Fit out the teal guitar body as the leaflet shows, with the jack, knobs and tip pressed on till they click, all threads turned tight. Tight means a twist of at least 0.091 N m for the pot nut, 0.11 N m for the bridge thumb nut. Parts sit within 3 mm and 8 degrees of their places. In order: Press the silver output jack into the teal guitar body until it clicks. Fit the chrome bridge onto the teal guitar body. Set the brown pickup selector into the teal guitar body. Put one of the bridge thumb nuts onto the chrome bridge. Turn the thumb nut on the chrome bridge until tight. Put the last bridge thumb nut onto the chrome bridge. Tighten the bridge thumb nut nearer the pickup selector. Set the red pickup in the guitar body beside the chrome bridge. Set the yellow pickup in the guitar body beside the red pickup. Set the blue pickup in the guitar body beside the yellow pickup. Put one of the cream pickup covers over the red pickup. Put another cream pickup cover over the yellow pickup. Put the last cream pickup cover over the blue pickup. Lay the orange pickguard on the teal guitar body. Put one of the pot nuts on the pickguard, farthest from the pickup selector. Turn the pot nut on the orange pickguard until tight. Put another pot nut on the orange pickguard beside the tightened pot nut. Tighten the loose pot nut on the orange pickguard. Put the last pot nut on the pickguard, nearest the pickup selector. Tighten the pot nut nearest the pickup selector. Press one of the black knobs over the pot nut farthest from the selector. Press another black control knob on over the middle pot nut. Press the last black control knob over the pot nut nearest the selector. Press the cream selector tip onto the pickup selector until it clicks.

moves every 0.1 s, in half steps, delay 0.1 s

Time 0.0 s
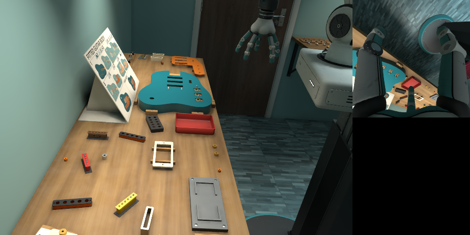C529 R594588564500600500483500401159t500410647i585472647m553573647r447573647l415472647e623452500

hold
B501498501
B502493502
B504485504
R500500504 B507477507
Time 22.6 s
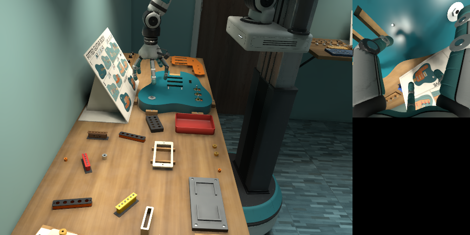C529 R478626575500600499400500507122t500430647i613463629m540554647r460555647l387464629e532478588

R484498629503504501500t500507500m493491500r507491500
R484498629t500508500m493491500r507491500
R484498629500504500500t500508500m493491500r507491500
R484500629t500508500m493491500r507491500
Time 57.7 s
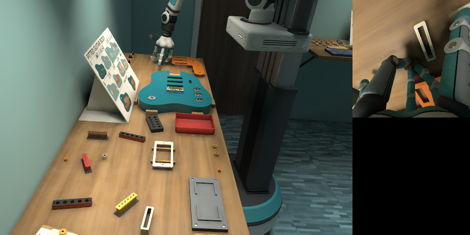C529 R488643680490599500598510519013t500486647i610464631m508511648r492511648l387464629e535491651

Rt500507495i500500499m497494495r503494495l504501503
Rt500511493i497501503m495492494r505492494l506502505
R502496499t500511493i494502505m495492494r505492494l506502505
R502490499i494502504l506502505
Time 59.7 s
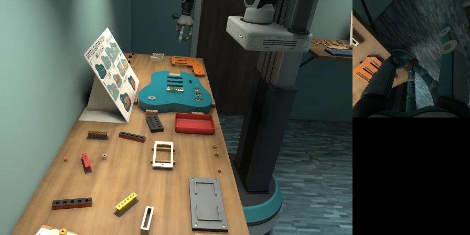C529 R522623746499600500600501503010t500487646i590470645m507510646r493510646l411471645e560496676

R526512543502502499500
R512506518
R505500504m497491495r503491496
hold
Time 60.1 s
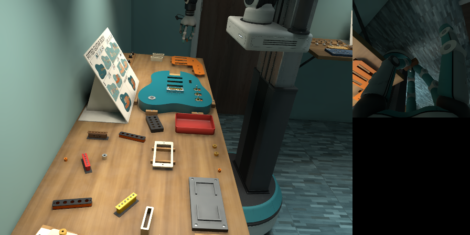C529 R526625752500600500600500502010t500487646i590470645m507510646r493510646l411471645e561500679

hold
hold
B500504500
B501510500
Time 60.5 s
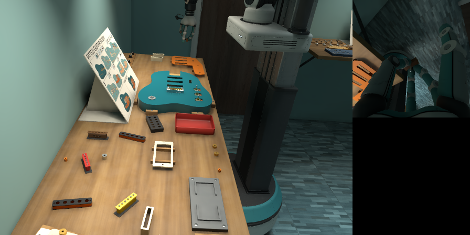C529 R526625752500600500600500502010t500487646i590470645m507510646r493510647l411471645e561500678

B502517500
B502524500
R500498496 B503531499
B504538499
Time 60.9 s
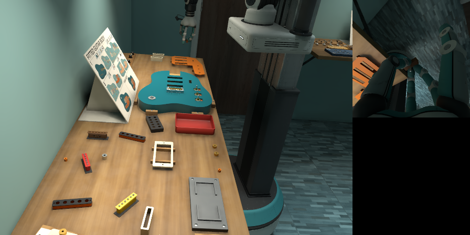C529 R526625744500600500600500502010t500487646i590470645m507510646r493510647l411471645e561500672

B504544499
B504550500
B505555500
B506559499
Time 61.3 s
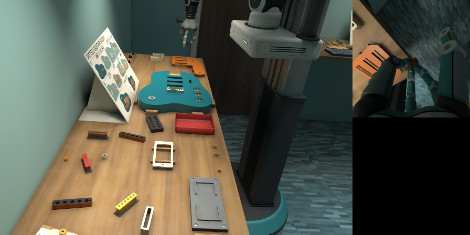C529 R527625721500600500600500501010t500487646i590470645m507510646r493510647l411471645e562500648

Rt500510495m498491495r502491495 B506563499
B506567499
B506570499
B506571499
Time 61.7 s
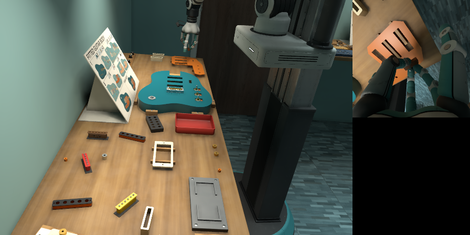C529 R528625693500600500600500501010t500486647i590470645m508509646r493509646l411471645e563500620

B507573499
B507574499
B507574499
B507573499
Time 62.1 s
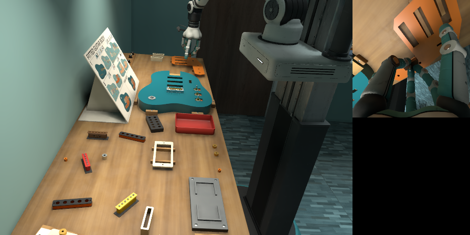C529 R529625662500600500600500501010t500486647i590470645m508509646r493509646l411471645e564500589

B507571499
B506569499
Rt500512494m498492496 B506566499
B506563499
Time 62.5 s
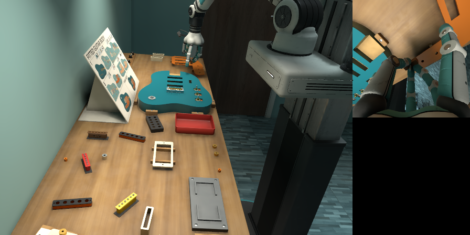C529 R530625636500600500600500501010t500486647i590470645m508509646r493509646l411471645e564500566

B505559499
B505554499
B504548499
B504543500
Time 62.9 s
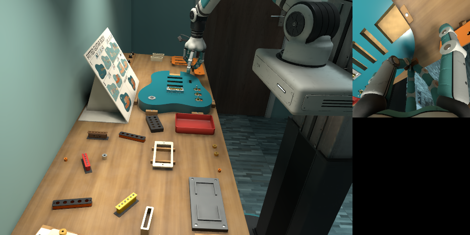C529 R531625609500600500600500500010t500486647i590470645m508509646r493509646l411471645e565500536

B503537500
B503530500
B502523499
B502516499
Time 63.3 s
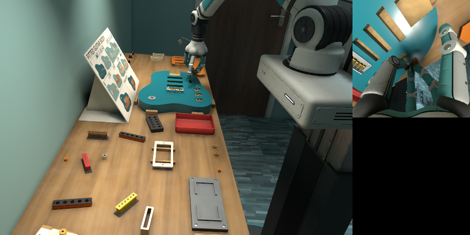C529 R531625596500600500600500500010t500486647i590470645m508509646r493509646l411471645e565500523

B501509500
hold
hold
hold
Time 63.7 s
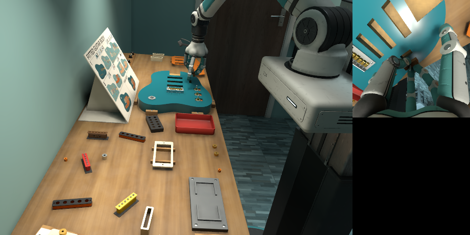C529 R531625594500600500600500500010t500486647i590470645m508509646r493509646l411471645e565500520

Rt500512493m499492496r501491496
hold
hold
hold
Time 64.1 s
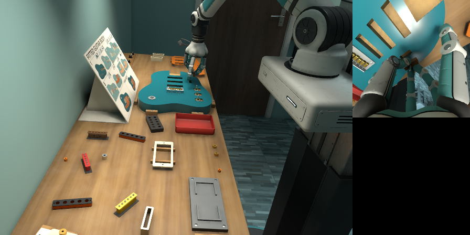C529 R531625594500600500600500500010t500487647i590470645m508510646r492510647l411471645e565500520

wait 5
R501500497499500503500
R500504496499500510500
R500508496499498514500
R498508496497498515500
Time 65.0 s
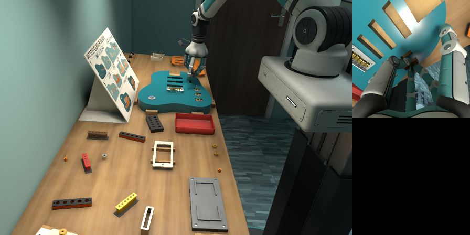C529 R530626594497600500600503500010t500487647i590470645m508510646r492510647l411471645e566500521

R497508495497498515500
R497508495497498515500
R499508494497498515500
R499508494497498515500
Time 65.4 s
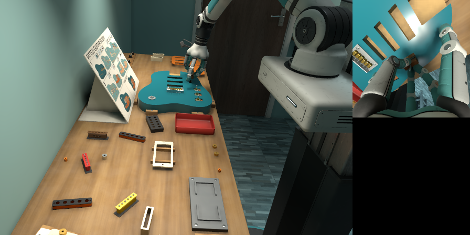C529 R529628593485599497599516502010t500487647i590470645m508510646r492510647l411471645e569501522

R497508495497498515500
R497508495497500515500
R499508494499500514500
R500508496499498510500
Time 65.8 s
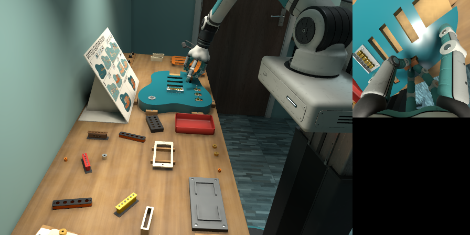C529 R528630592475597495597525502010t500487647i590470645m508510646r492510647l411471645e571502523

R499508498
R500506500501500502500
R501506497
R504502500
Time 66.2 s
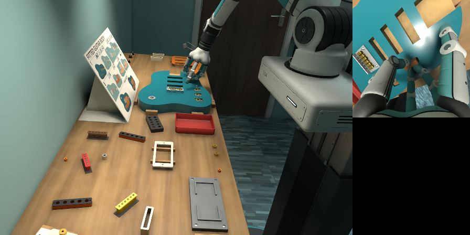C529 R528632592471595494596529503010t500487647i590470645m508510646r492510647l411471645e572503524

R506500503
R507498505
R504500503504500491500
R498500501508500482500
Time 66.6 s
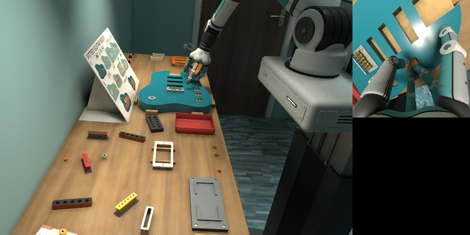C529 R529633592471595494596529503010t500487647i590470645m507510646r492509647l411471645e572504525

R494502497510500476500
R493504495510500476500
R494504497507500485500
R495502496
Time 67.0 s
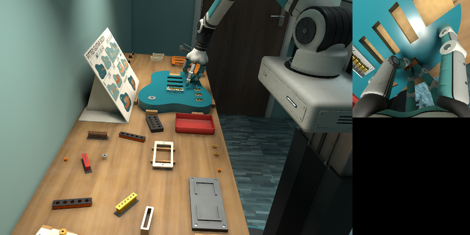C529 R528634592486599501599514504010t500486647i590470645m507510646r492509647l411471645e566503522

hold
hold
Rt500510495m500494498r501493497
Rt500503498m500498499r500498499
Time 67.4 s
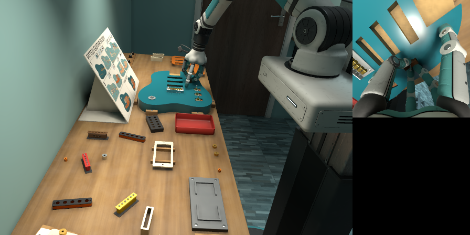C529 R528634592488599501599512504010t500487647i590470645m507510646r492509647l411471645e566503522

Rt500499500m500501500r500501500
Rr499501500
R501500497m501501500
Rt500500499r499501500
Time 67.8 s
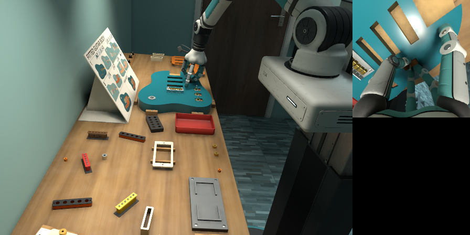C529 R528634592488599501599512504012t500484647i590470645m508511646r492510646l411471645e566503522

Rt500497499i501500499m503503500r497503500l498499499
Rt500496499m504505500r495505500
Rt500496500m505505501r495506501
Rt500499500m504505500
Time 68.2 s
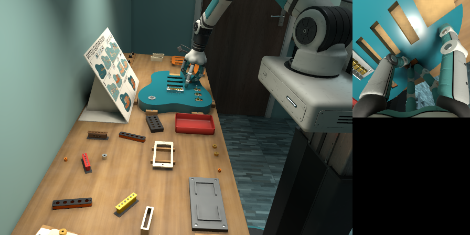C529 R528634592488599501599512504017t500482646i590470645m509512646r490512646l410471644e566503522

R502496499m503504501r497504502
R502482499t500501500
R501464497m499499500
R501454497i508497496m498498500r500501500l492497496
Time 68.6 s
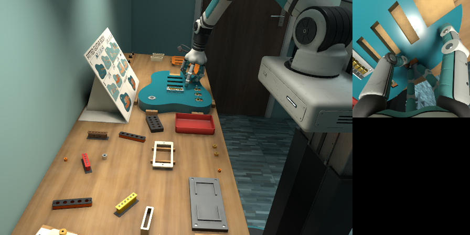C529 R528633592488599501599512504025t500481646i591470644m513517646r487516647l410471644e566502522

R501458497i512496493r502499499l488496493
R502474499i513496492l487496492
Ri512496491l488496491
Ri510497492r501499500l490497493
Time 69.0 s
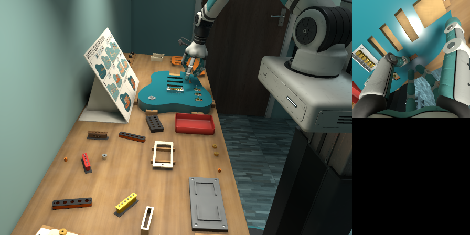C529 R528625592487599502599513504023t500481646i601467638m511515646r488516647l399467638e567497520

Ri507498494l493498494
Rm500501500
Rt500490504i499501501m506509504r494508504l503501502
Rt500467507i489504508m520527507r481527507l509503507
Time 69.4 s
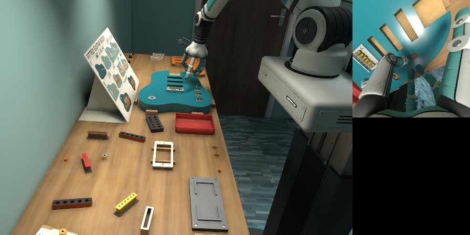C529 R528625592487599501599512504022t500481646i611464631m511515646r489515647l390464632e567497520

Rt500445504i480506514m533545504r467545504l516505510
Rt500445497i478507513m534547496r466548496l518506509
Rt500461493m524533493r476534493l512504505
Rt500480494i491503504
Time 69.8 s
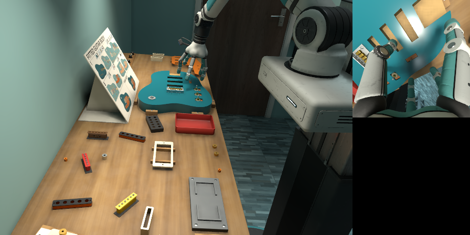C529 R528625592487599501599512504124t500429652i594469643m541556653r459556653l408470645e567497520

hold
hold
R491498480500498500500t500506500i498501500m499499499r500499499l501500500
R480498459500494500500t500512500i494502500m497496500r503496499l505502500
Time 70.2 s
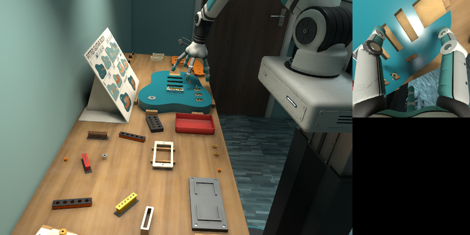C529 R528625592487599501599512504159t500409646i586472646m552572647r448573647l415472647e567497520

R467498431502484499500t500513500i492503500m495494500r504493500l508503500
R456498410504474498500t500510500i491503500m495493500r505492500l510503500
R448498396505466497500t500506500i491503500m494492500r506492500l510503500
R444498389505460497500t500505500i490503500m494491500r506492500l510503500
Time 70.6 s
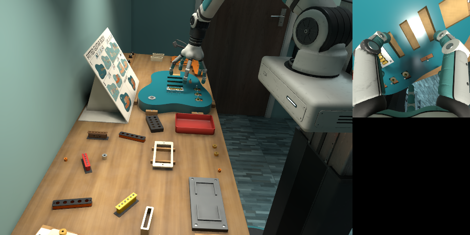C529 R519625576488599502598511519141t500424647i575476647m546564647r453564647l425476647e561489511

R444498385504454498500t500504500i490503500m494491500r506492500l510503500
R444498385504448498500t500504500i489503500m493491500r506491500l510503500
R444498385505444497500t500505500i489503500m493491500r507491500l510503500
R442498386504442495500t500507500i489504500m493491500r507491500l511503500
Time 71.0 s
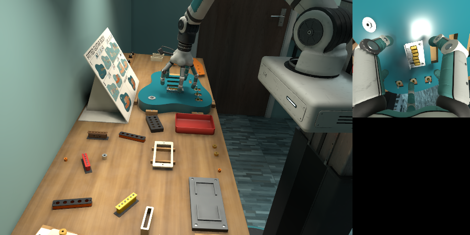C529 R507625552490599501585508552119t500430647i563479647m539553647r461554647l437479647e553483500

R442498386504440495500t500508500i489504500m493491500r507491500l511504500
R445498387503438496500t500508500i489504500m493491500r507491500l511504500
R445498387504436498500t500508500i489503500m493490500r507491500l511504500
R445498387504436498500t500508500i489503500m493490500r507491500l511503500
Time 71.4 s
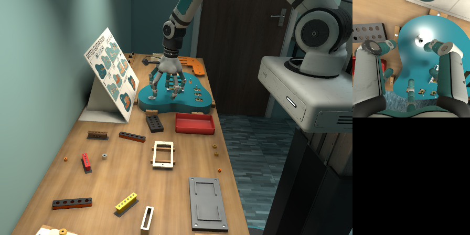C529 R496625531493600501559503581098t500438647i551483647m531544647r468544647l448483647e547480491

R444498385503436496500t500509500i489504500m493490500r507491500l511503500
R444498385503434496500t500509500i489504500m493490500r507490500l511504500
R443498388503434496500t500510500i489504500m493491500r507490500l511504500
R443498388501436497500t500511500i489504500m493491500r507490500l511504500
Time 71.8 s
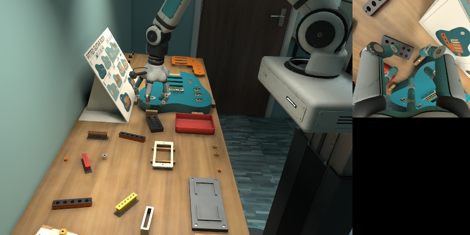C529 R484625506495600501514499599072t500449647i539488647m523532647r476534647l461487647e539479478

R445498387501438497500t500511500i488504500m493491500r507490500l511504500
R445498387501442497500t500511500i492502500m497495500r504495500
R443498388501444497500t500511499i494501499m497495499r504495499l506502499
R443500388499446498500t500511499i496501499m498496499r503496499l505501499
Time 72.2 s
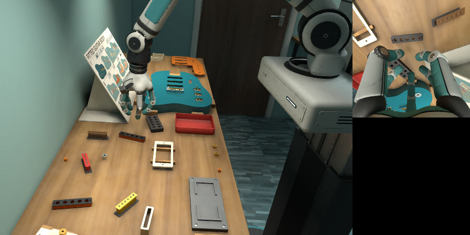C529 R472625482497600501469498595046t500463647i526492647m516522647r484523647l473492647e533481465

R446500388499450498500t500508500i497501500
R447504390499454498500t500507497i488504495m493490495r507490495l512504495
R449514398499462498500t500500501i499500500m499500500r500499500l501500500
R456526412499470498500t500502501i502500501
